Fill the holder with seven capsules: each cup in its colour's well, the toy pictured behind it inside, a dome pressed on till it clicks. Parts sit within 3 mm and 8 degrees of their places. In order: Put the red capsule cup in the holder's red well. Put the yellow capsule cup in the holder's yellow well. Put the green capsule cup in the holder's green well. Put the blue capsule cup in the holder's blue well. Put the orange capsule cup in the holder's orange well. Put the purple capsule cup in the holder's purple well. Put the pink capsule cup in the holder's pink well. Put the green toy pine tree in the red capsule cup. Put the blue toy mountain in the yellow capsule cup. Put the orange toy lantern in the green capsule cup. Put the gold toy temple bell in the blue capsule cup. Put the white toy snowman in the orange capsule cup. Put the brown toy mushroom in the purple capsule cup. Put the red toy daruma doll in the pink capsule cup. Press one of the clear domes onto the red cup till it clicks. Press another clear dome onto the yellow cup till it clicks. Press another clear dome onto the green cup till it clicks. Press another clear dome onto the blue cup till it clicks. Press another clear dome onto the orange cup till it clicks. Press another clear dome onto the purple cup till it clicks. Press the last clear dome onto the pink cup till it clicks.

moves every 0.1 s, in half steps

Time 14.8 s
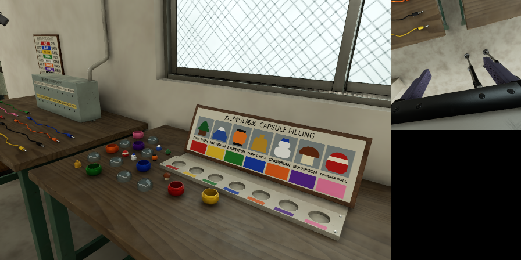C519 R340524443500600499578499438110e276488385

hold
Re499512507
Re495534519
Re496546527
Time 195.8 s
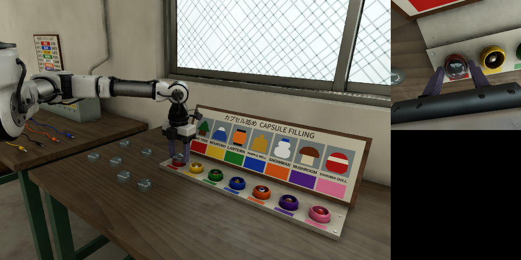C519 R487598449500600500579500439059e397533442

R500480500e497482500
R496464502
R473454504
R444458508
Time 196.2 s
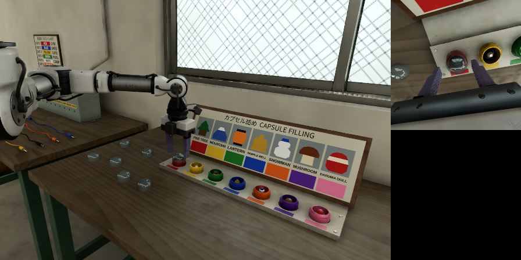C519 R485592449500600501579500439062e395529442

R413472514
R397488519
R387498518499500502500e401492463
R385500520e401490457
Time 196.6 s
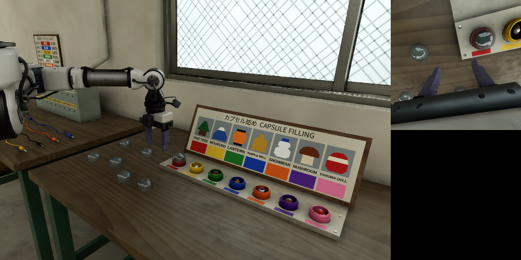C519 R465588453500600500579500439062e376527436

R385500520e407492452
R387500518e409494446
R387502518
R387500521
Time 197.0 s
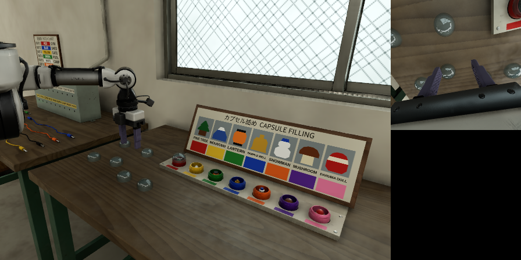C519 R442588457500600500579500439062e357526425

R387500518499500502500
R388502520e434498438
R397504519e446494440
R409508516e455498450
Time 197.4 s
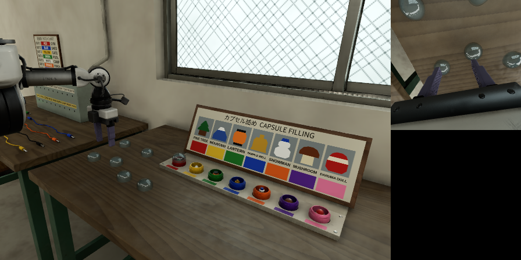C519 R419588461500600500579500439062e343526412

R433514510e469508462
R454514509e481504476
R476516504
hold
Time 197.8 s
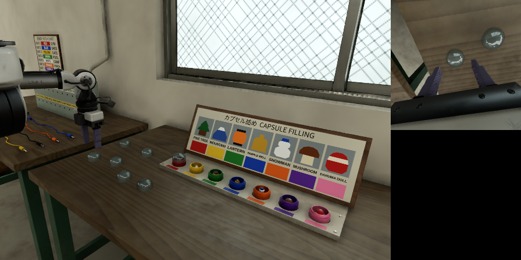C519 R409591462500600500579500439062e338528406

hold
hold
R500518500
R500538503
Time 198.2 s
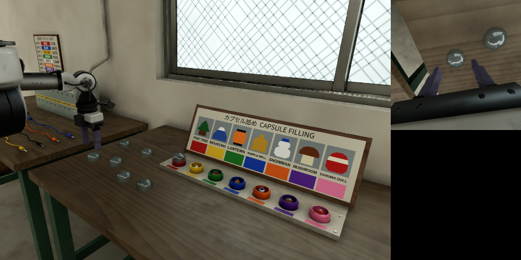C519 R409593462500600500579500439062e338528406

R500552503
R502552501
R500544500
R500530500
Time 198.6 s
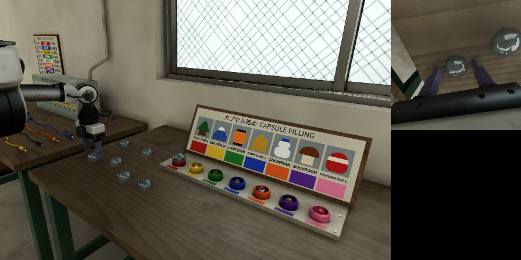C519 R409603462500600500579500439062e339534406

R500514500
hold
hold
R500500500500500500479
hold
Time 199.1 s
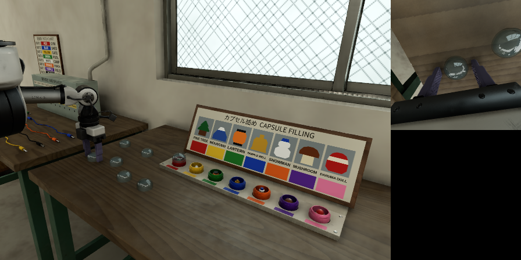C519 R409604462500600500579500439061e339535406

hold
hold
hold
hold
R500496500
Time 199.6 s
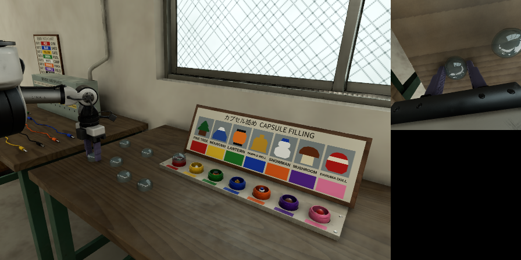C519 R409604462500600500579500439044e339535406

R500480500500500500497e502480504
R503460500
R514440496
R530430491
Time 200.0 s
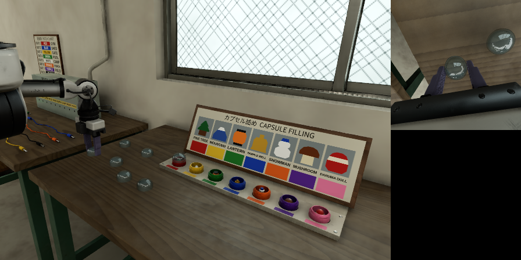C519 R410597462500600500579500439045e339531407

R560440484
R589456477
R607478471e553486559
R609492471e565490563
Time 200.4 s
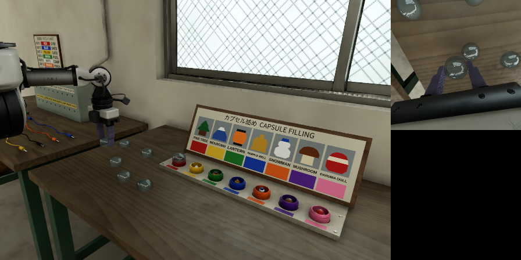C519 R426587458500600500579500439045e346527415

R612500470e572496564
R612502470e574502561
R612500470e580496557
R611500469
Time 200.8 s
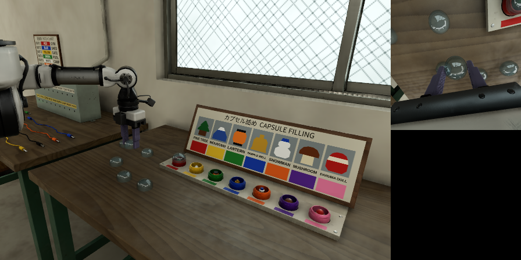C519 R449587452499600500579500439045e362525428

R612500470
R612498470
R612500470
R612500470e604496534
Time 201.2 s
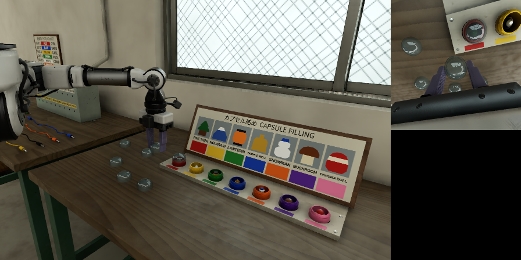C519 R472587446499600500579501439045e382527438

R612502470
R609502471
R600510473
R584520476e582512508
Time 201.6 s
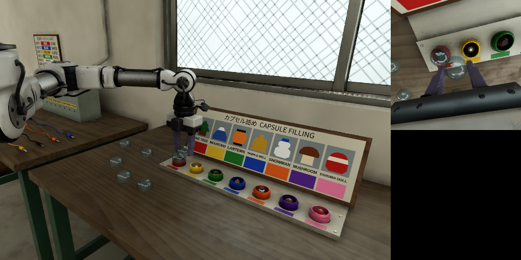C519 R494588440499600500579501439045e404527443

R557530484e557510503
R532532493
R515524497
hold
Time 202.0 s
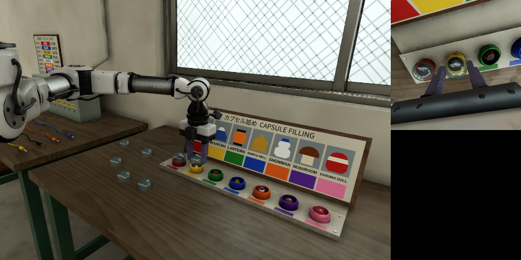C519 R502594438499600500579501439045e413530443

hold
hold
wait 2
R499498502
hold
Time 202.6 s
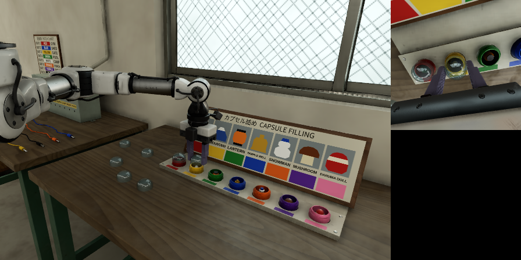C519 R502594438499600500579501439045e413530443

hold
hold
R497502500
R496504499
R496506499
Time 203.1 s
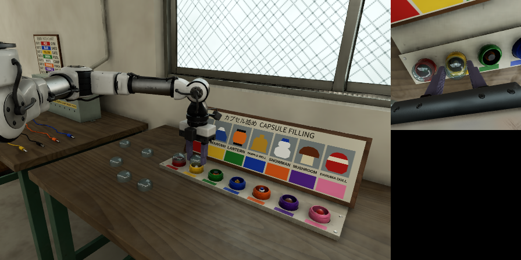C519 R502594438499600500579501439045e412530443

R498506499
R500506500
R500506500
R500506500
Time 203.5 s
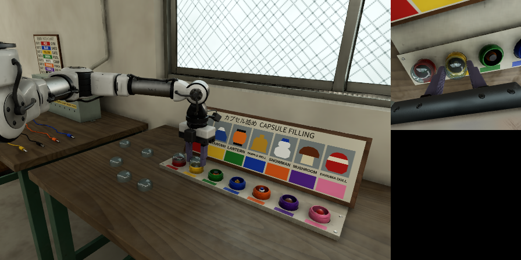C519 R502596438499600500579501439045e412531443

R500506500
R500506500
R500506500
R500504500
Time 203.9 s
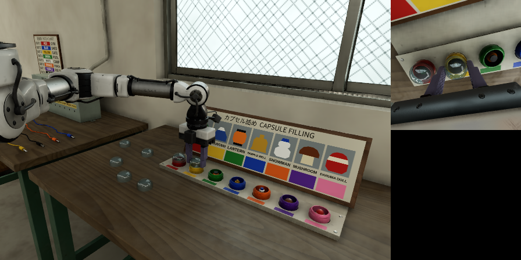C519 R502597438499600500579501439045e412531443

R500504500500498500506
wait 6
R500500500500500500490
hold
R500502500
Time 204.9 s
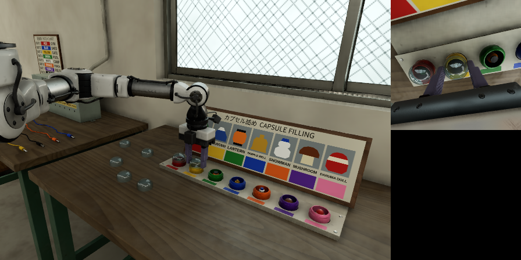C519 R502597438499600500580501439048e412531443

R500508500
R500514500
R500516500
R500520500
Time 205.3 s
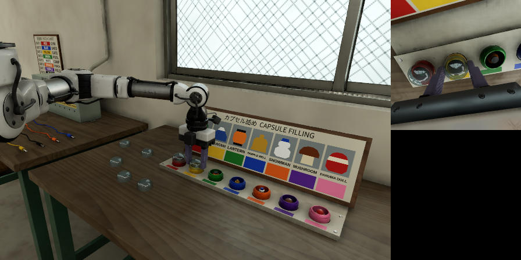C519 R502598438500600500580500439048e412532443

R500526500
R499528502
hold
hold
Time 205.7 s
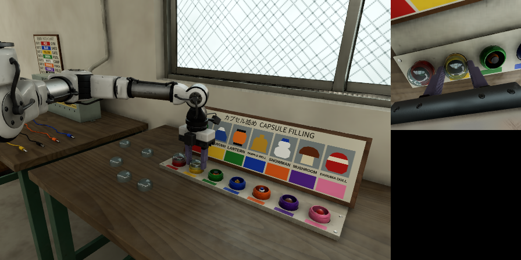C519 R502598438500600500580500439048e412533443

R499514502500500500515
R500502500
R500500500
R500496500
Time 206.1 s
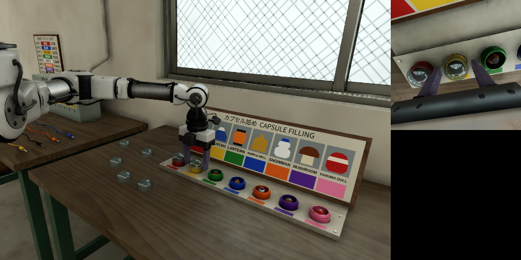C519 R502598438500600500580500439063e412533443

R498480499e497482500
R496466502
R483456514
R464460528
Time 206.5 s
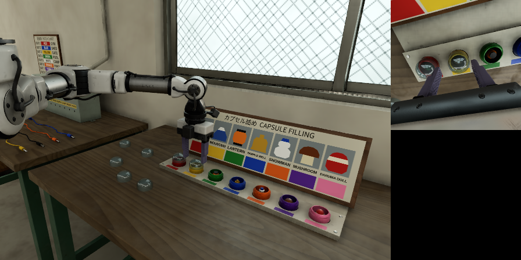C519 R499591439500600500580500439063e410529443

R443468544
R429482555
R419494561
R418500562499502502500
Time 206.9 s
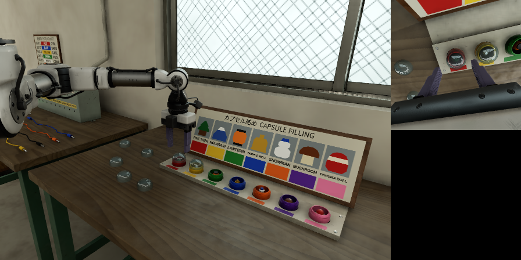C519 R485588451500600500579500439063e397528442

R420500563
R421500562
R419500561
R419502561
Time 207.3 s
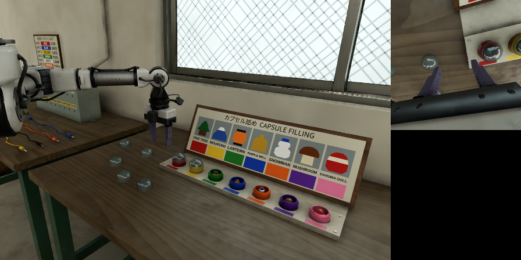C519 R468588463500600499579500439063e383530438

R427504557
R437508549e460478485
R452514536e472478490
R467516527e482492493
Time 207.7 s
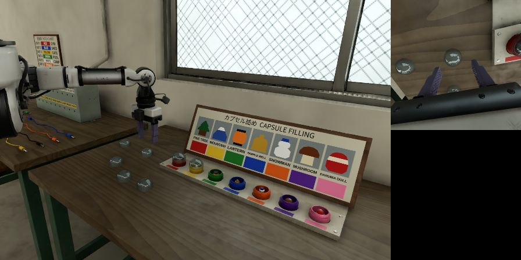C519 R456590472500600499579500439063e375527435

R484514513
hold
hold
hold
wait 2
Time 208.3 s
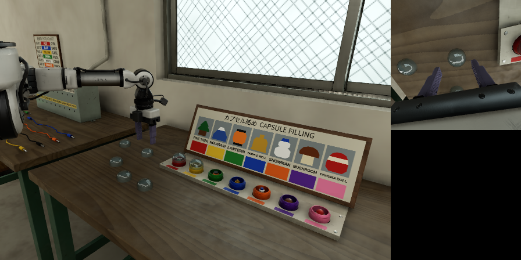C519 R455591473500600499579500439063e374528435

R501500498
hold
R503502500
hold
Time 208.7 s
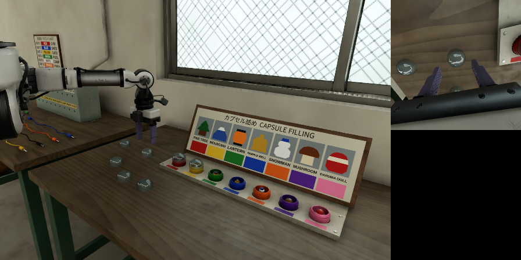C519 R455591473500600499579500439063e374528435

R500500500
R500502500
R501518498
R503538500
R503552500
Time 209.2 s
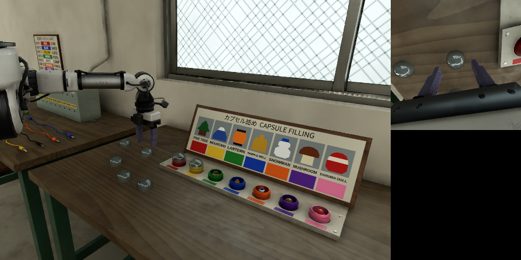C519 R456595473500600499579500439063e374531435

R502554501
R500544500e498516499
R500528500
R500512500
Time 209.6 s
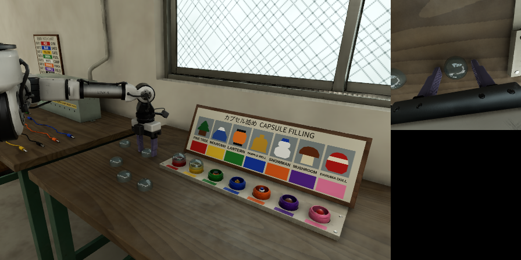C519 R456604473500600499579500439063e375535435

hold
hold
hold
R500500500500500500479
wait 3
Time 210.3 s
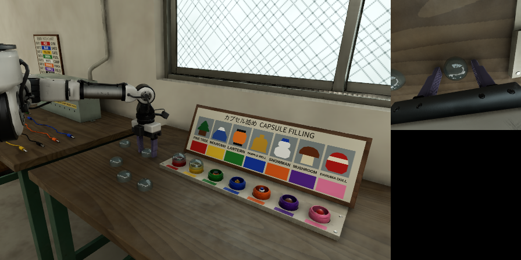C519 R456605473500600499579500439063e375535435

hold
hold
hold
hold
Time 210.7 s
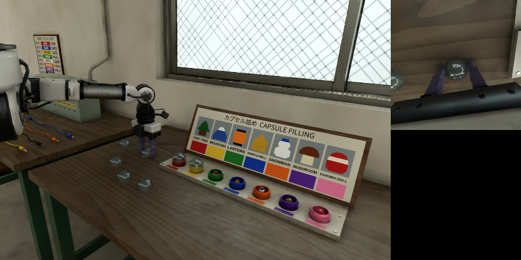C519 R456605473500600499579500439045e375535435

R500490500
R501474498500500500496
R505454497
R512436492
